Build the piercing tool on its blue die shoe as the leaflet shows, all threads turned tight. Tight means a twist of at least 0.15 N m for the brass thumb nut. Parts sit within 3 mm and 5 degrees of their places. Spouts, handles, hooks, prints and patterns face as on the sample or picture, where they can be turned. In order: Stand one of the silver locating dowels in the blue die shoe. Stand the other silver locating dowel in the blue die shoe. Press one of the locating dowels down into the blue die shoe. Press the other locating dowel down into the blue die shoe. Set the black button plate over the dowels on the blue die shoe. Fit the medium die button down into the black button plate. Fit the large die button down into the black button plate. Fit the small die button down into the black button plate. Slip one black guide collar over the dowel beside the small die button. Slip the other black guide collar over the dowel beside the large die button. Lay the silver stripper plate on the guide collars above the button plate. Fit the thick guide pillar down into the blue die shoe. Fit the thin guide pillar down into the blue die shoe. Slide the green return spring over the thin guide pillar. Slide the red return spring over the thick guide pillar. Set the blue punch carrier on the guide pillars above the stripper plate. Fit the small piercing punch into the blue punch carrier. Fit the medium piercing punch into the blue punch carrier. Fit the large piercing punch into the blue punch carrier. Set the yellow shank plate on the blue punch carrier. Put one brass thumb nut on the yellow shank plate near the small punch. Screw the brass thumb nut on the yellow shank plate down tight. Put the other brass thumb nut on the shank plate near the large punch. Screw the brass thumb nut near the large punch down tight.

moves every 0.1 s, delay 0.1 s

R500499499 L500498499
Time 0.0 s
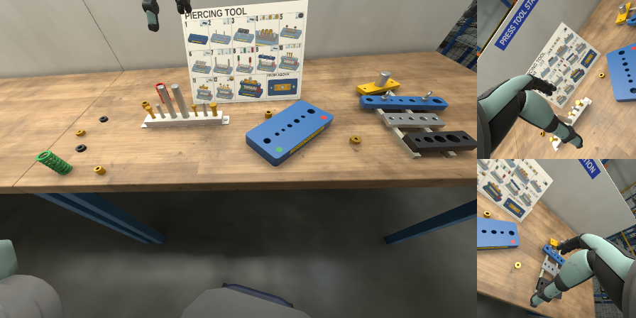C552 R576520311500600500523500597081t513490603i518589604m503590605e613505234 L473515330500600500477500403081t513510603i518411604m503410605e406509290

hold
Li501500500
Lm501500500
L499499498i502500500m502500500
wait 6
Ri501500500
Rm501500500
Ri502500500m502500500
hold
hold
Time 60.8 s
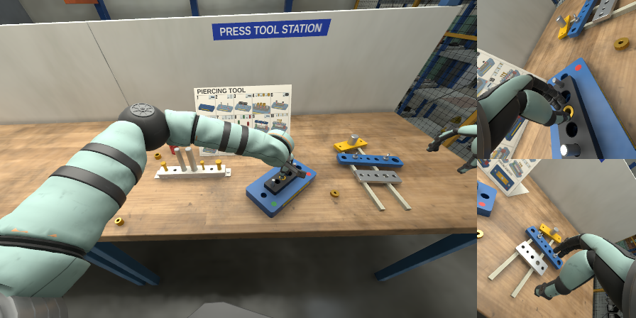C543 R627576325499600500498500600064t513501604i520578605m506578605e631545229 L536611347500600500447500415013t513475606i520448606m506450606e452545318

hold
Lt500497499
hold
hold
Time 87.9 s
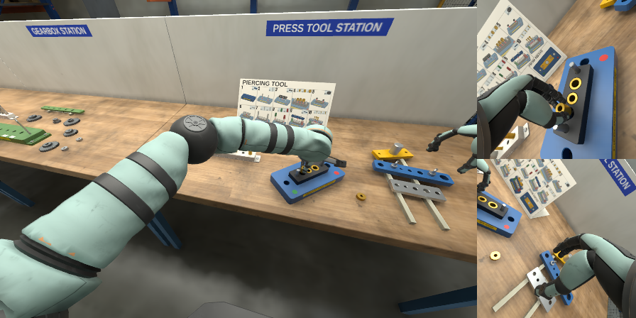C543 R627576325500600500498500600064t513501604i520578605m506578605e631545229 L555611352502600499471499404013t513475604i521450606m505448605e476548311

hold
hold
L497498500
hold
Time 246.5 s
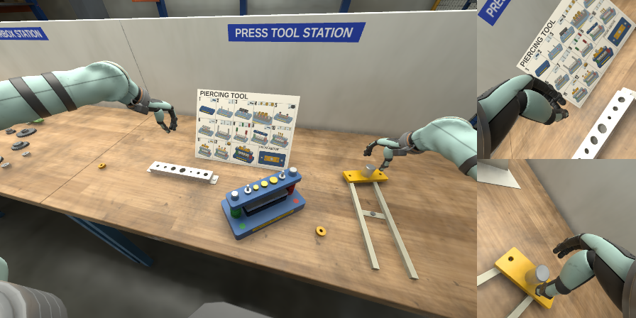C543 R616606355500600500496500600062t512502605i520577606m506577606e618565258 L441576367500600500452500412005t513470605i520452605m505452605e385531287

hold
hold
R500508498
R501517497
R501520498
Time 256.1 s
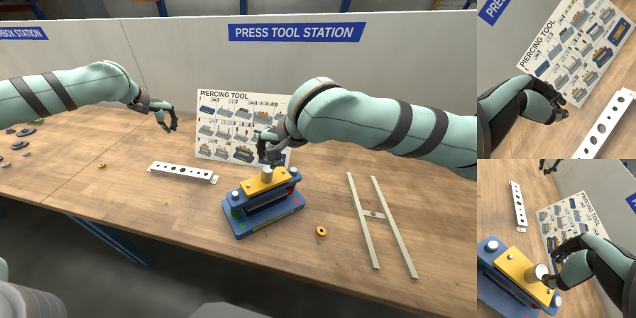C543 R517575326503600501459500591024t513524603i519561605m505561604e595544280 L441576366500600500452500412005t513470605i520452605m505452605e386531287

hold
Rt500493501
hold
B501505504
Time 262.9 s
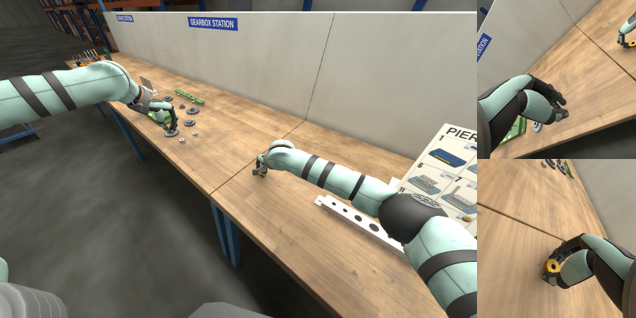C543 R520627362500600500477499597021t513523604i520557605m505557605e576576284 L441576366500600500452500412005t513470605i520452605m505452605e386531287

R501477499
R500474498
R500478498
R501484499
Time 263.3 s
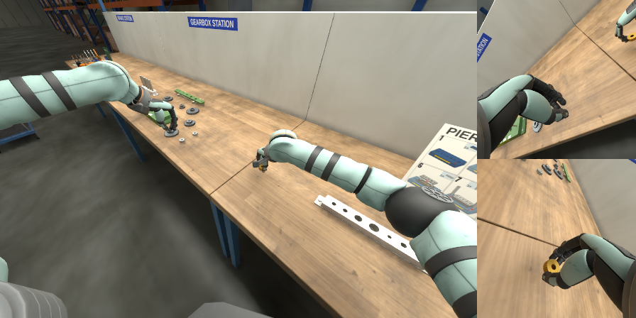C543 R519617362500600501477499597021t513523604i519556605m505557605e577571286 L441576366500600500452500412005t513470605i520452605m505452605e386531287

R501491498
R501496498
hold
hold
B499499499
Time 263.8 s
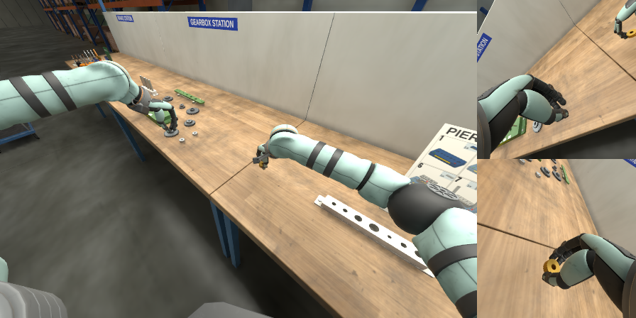C543 R519615362499600501477499597021t513523604i519556605m505557605e578570286 L441576366500600500452500412005t513470605i520452605m505452605e386531287

B494494497
B487487494
B481481491
Rt499513496m501493498 B475475488
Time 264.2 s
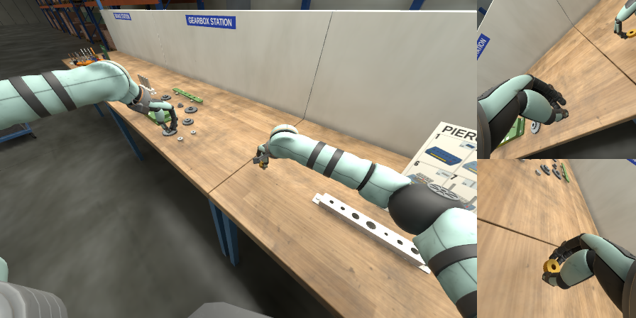C544 R520615361500600500477500597021t513523604i519556605m505557605e580569284 L442576365500600500452500412005t513470605i520452605m505452605e387530285

B469470485
B464465483
B461461481
B457457479
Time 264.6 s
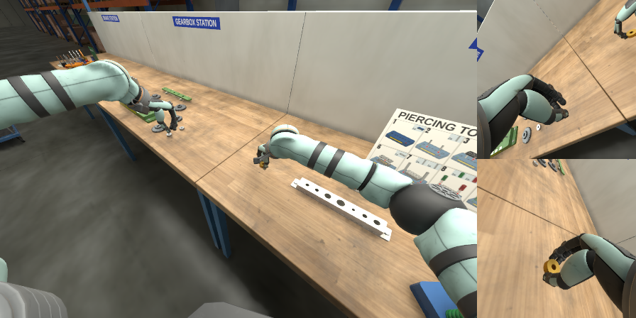C543 R520615361499600500477499597021t512523604i520556605m506557605e579570285 L442576366500600500452500412005t513470605i520452605m505452605e386531286

B454455478
Rt502513497 B453454477
B452453476
B452454477
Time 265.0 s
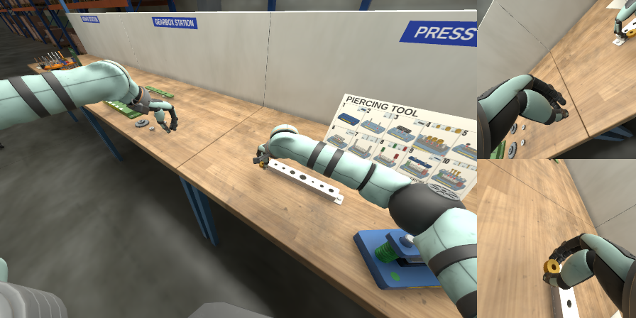C543 R519615362499600501477499597021t512523604i520556605m506557605e581570281 L441576366500600500452500412005t513470605i520452605m505452605e388531284

B454455478
B456456479
B459459480
B462463481
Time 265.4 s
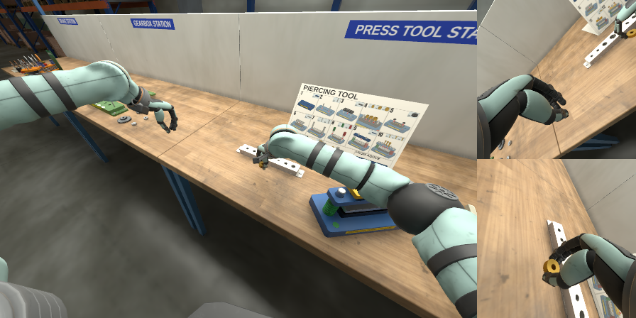C543 R519615362499600501477499597021t513523604i520556605m506557605e577570286 L441576366500600500452500412005t513470605i520452605m505452605e385531287

B467468484
B473473487
B478479489
B484485492
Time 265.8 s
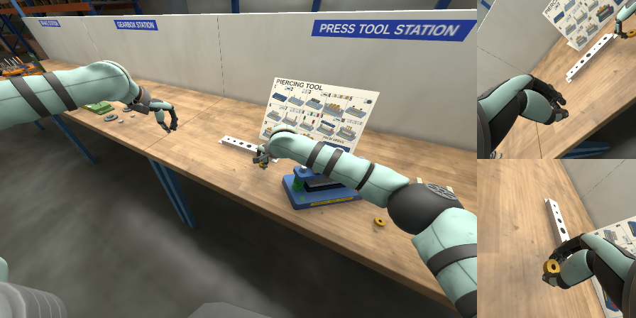C543 R519615363499600501477499597021t513523604i520556605m506557605e577570287 L441575367500600500452500412005t513470605i520452605m505452605e385531288

B491491496
hold
hold
hold
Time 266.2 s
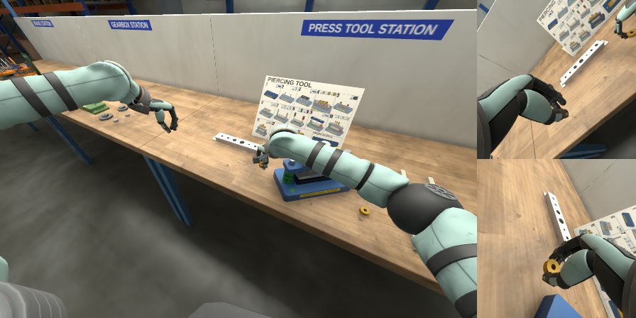C543 R519615363499600501477499597021t513523604i520556605m506557605e577570287 L441575367500600500452500412005t513470605i520452605m505452605e385531288

hold
hold
hold
hold
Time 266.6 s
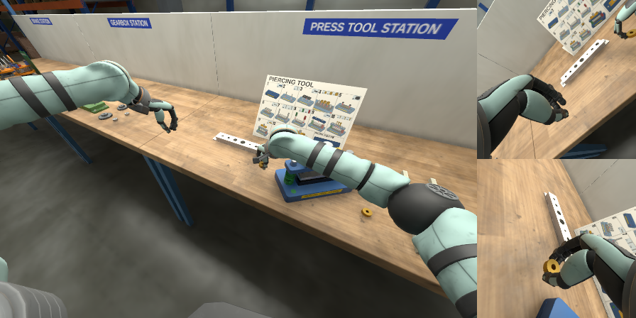C543 R520615362500600500477499597021t513523604i520556605m506557605e578570285 L441576366500600500452500412005t513470605i520452605m505452605e386531286

hold
hold
hold
R502487498
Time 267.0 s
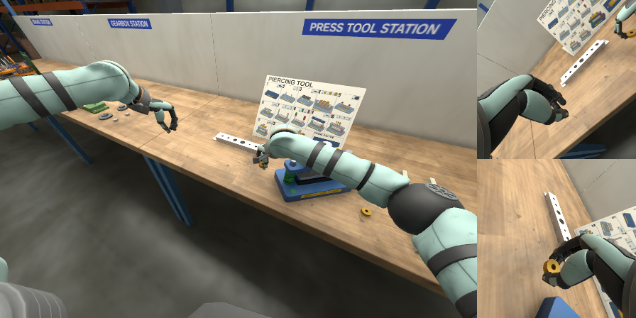C543 R519615362499600500477499597021t513523604i520556605m506557605e578570286 L441576366500600500452500412005t513470605i520452605m505452605e386531287

R504474497500498500500
R509463494500495500500
R514457492500491500500
R522458489500486500500
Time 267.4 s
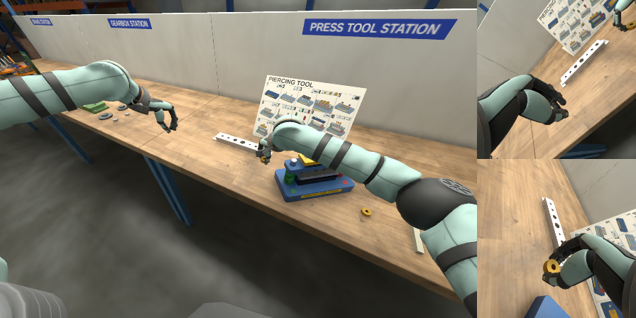C543 R522603361500600501472499596021t513523604i520556605m506557605e583563285 L441576366500600500452500412005t513470605i520452605m505452605e386531287

R527462487500483501500
R530470486500482501500
R530477486499481500500
R530483486499481500500
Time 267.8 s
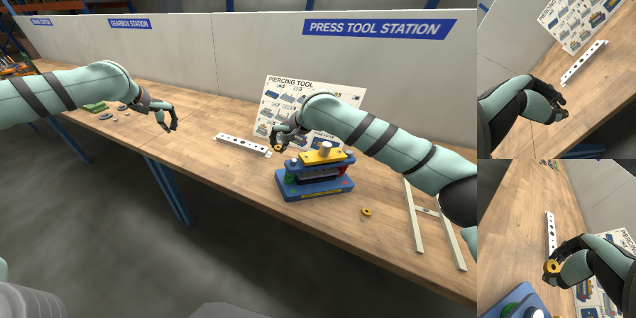C543 R534589356499600501449499586021t513523604i520556605m506557605e595559280 L441576366500600500452500412005t513470605i520452605m505452605e385531287

R529487486500482500500
R529492486500482500500
R529496487499482500500
R523502490499486500500
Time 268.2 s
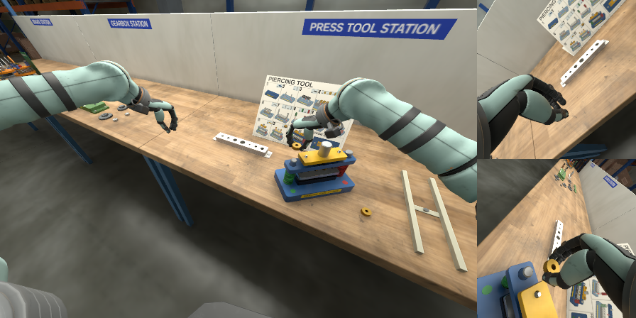C543 R546584350499600500427499568021t513523604i520556605m506557605e603560275 L441576366500600500452500412005t513470605i520452605m505452605e385531287

R515506493500491500500
R508504496500496500500t502513496m499493497
hold
hold
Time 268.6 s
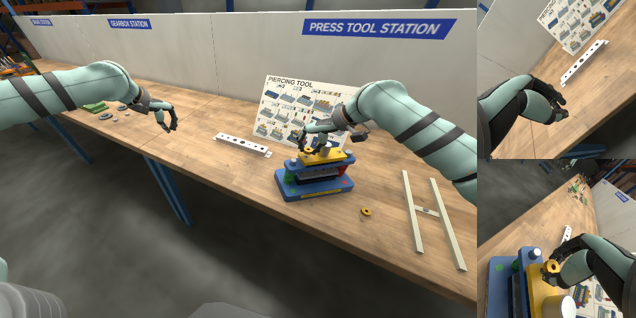C543 R551586348499600500419499559021t513523604i520556605m506557605e604561273 L441576366500600500452500412005t513470605i520452605m505452605e385531287

hold
hold
R500502498499500501500
R500505498499500502500
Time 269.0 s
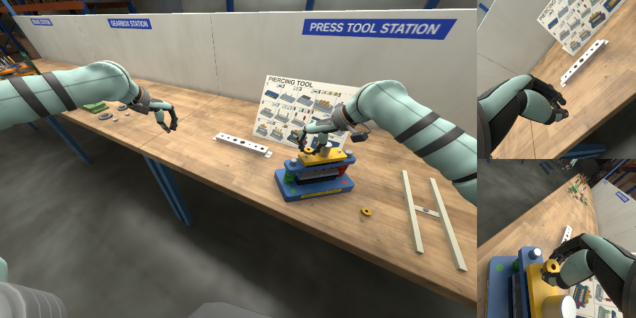C543 R552586348499600500419499559021t514523604i520556605m505556605e605561273 L441576366500600500452500412005t513470605i520452605m505452605e385531287

R500506498
R500505498500503500500
R501502498499521500500
R501500498499540500500
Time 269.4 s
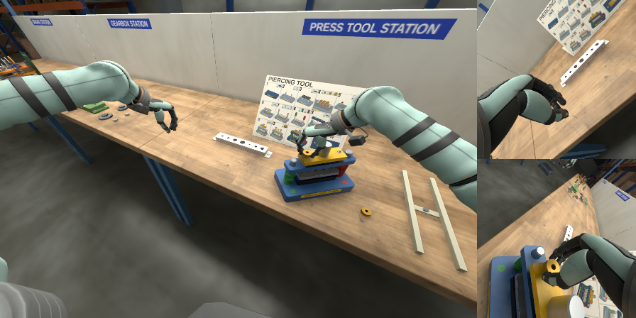C543 R551590348498600498424499565021t514522604i519556605m505556605e606562272 L441576366500600500452500412005t513470605i520452605m505452605e385531287

R500500498499548499500
R501500498499546499500t500510498i500495499m500495499
R501499499500528500500t500503500i500498500m500498500
R501498499500510500500t500499500i500501500m500501500
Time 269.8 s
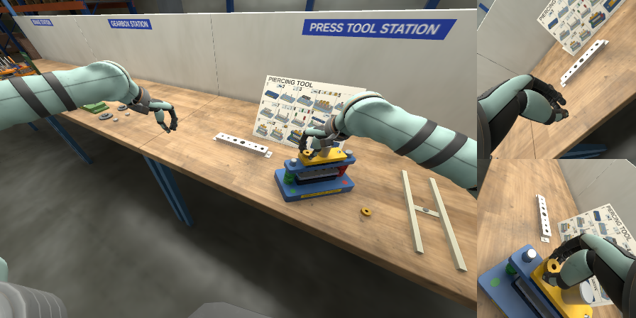C543 R551590348498600499478501598022t513523604i520556605m505557605e608556271 L441576366500600500452500412005t513470605i520452605m505452605e386531287

Rt501499500
Rt501498500i500502500m500502500
Rt501498500i500503500m500502500
Rt500494500i500506500m500505500
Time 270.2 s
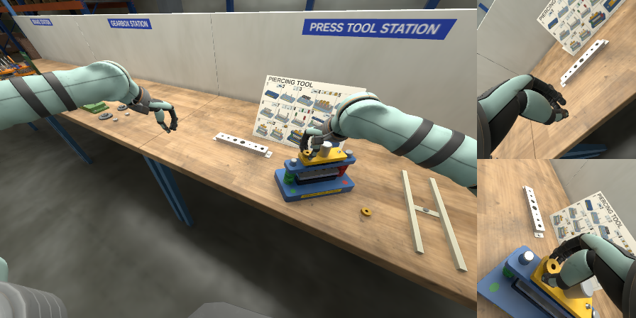C543 R551590348497600499483501598025t513521604i520558605m505559605e608556271 L441576366500600500452500412005t513470605i520452605m505452605e385531287

hold
Rt499496500
R500498499m500502500
R499498503
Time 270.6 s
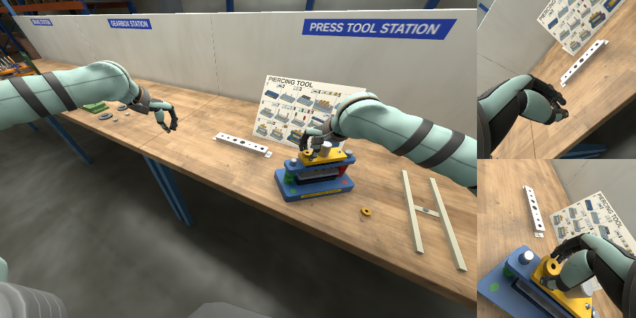C543 R551590348498600499482501598035t513515604i520564605m505563605e608556271 L441576366500600500452500412005t513470605i520452605m505452605e385531287

R496497508
R489497510
R484498511t500501500
R489499516t501505500
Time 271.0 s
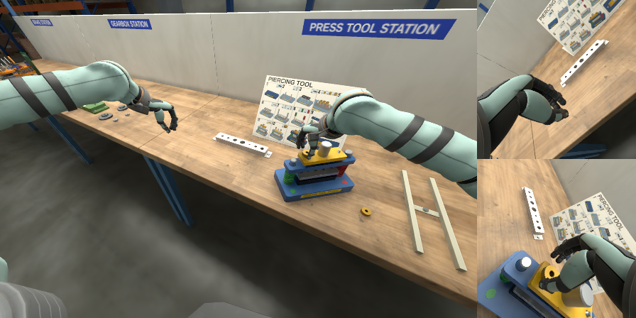C543 R549589351497600498482501598041t512510605i520564605m505564605e604556274 L441576366500600500452500412005t513470605i520452605m505452605e385531287

R500499520t500507500
R513500515t498507499
R522500505t496506499
R521500491
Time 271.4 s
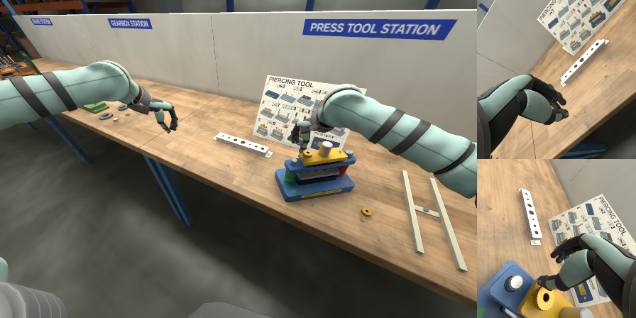C543 R550589358498600498483501598034t516517604i520564605m505564605e601556277 L442576366500600500452500412005t513470605i520452605m505452605e386531287

R515499480t495499500
R501499477t497494501
R488499480t499491501
R480499492t504490502
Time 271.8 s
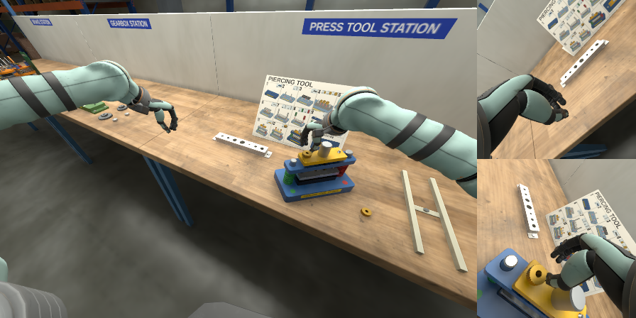C543 R553589353498600499483501598028t508523603i520564605m505564605e605556273 L441576366500600500452500412005t513470605i520452605m505452605e385531286

R477499504t509493502
R485499515t512500501
R497500521t510506500
R511500516t504510500
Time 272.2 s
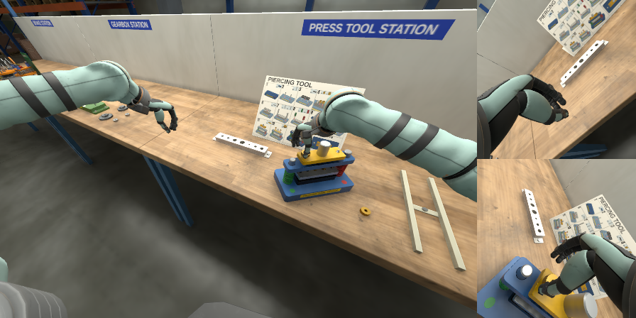C543 R546589356498600498482501598046t515505605i520564605m505564605e600556279 L441576367500600500452500412005t513470605i520452605m505452605e386531288

R521500506t500510500
R523500492t496507500
R517500480t494502500
R503500477t492495501
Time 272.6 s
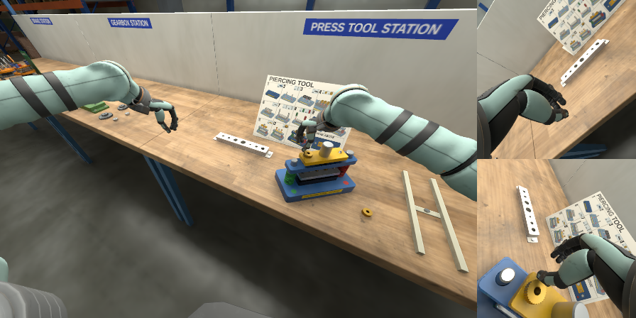C543 R552589357497600498483501599030t521521604i520564605m505564605e603556275 L442576366500600500452500412005t513470605i520452605m505452605e386531286

R491500478t493488502
R490500480t496481503
R495500482t501474504
R497500485t504468505
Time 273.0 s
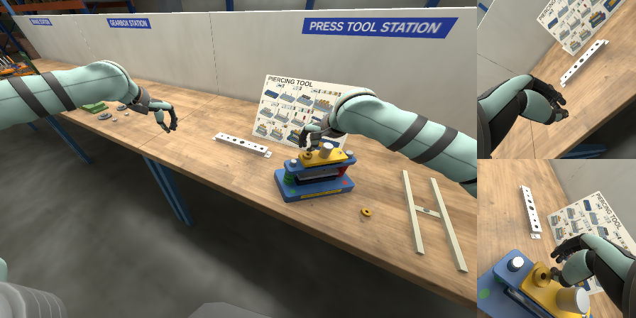C543 R551589350498600499483501599015t506536599i520564605m505564605e605555272 L441576366500600500452500412005t513470605i520452605m505452605e385531285

Rt511468504
Rt508488501
Rt503504500
Rt501510500
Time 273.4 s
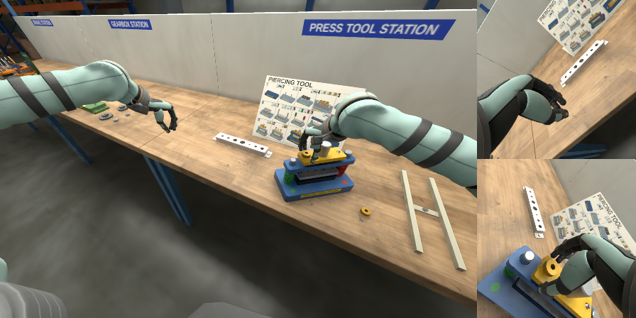C543 R551589348498600499482501598048t512504604i520564605m505564605e607556273 L441575366500600500452500412005t513470605i520452605m505452605e385531287

Rt500510500
R501499499
R501498499
R501498499
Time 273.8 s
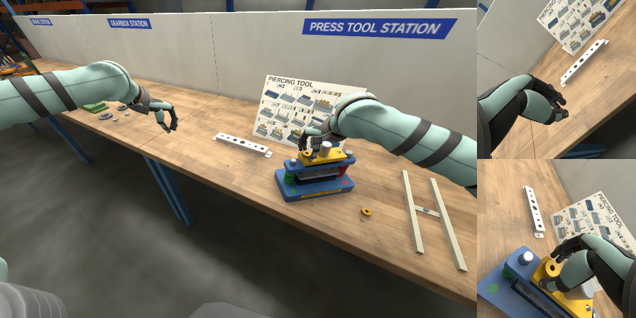C543 R551590348498600499482501598038t513513604i520564605m505564605e607556272 L441576366500600500452500412005t513470605i520452605m505452605e385531286

hold
hold
R500500503
R497500507
